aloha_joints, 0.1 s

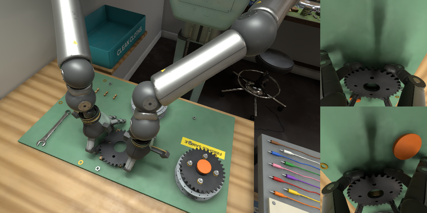R joints 90 25 -122 72 -54 16 -35, 602 -182 14, -4 14 -99, -100 7 5, 44, tips 0 -31 129, 23 103 129, 0 30 131, -23 102 129. L joints 86 -10 -127 45 -54 27 -29, 612 -52 13, -5 -13 -99, 100 -8 -4, 45, tips 0 32 128, 23 -102 130, 0 -31 131, -23 -103 129. Torso joints 761. Base. Camera 869 65 626, -64 -15 -76, -34 94 10
[1.509, -0.174, -2.208, 0.793, -0.951, 0.478, -0.513, 0.36, 0.000, 0.032, 0.128, 0.023, -0.102, 0.130, 0.000, -0.031, 0.131, -0.023, -0.103, 0.129, 1.571, 0.444, -2.124, 1.265, -0.950, 0.277, -0.617, 0.35, 0.000, -0.031, 0.129, 0.023, 0.103, 0.129, 0.000, 0.030, 0.131, -0.023, 0.102, 0.129, 0.761, 0.000, 0.000, 0.000]

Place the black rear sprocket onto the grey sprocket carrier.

[1.507, -0.181, -2.210, 0.786, -0.950, 0.483, -0.514, 0.34, 0.000, 0.032, 0.129, 0.023, -0.103, 0.129, 0.000, -0.029, 0.130, -0.023, -0.103, 0.129, 1.570, 0.440, -2.123, 1.265, -0.948, 0.278, -0.617, 0.35, 0.000, -0.032, 0.129, 0.023, 0.102, 0.129, 0.000, 0.030, 0.131, -0.023, 0.102, 0.129, 0.761, 0.000, 0.000, 0.000]
